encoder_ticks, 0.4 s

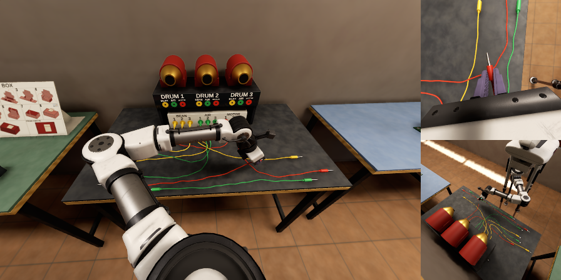R joints -46 94 89 127 -90 -60 -9, 632 -222 890, 13 -47 -87, -96 -28 1, 12. Torso joints 586. Base. Head -4 44. Camera 252 -5 1382, 72 -5 -69, -6 -100 0
1526,3115,3059,3497,1025,1369,1943,12,586,0,0,2048,2007,2547

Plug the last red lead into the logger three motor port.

1559,3161,3028,3432,1065,1340,1741,0,586,0,0,2048,2007,2547
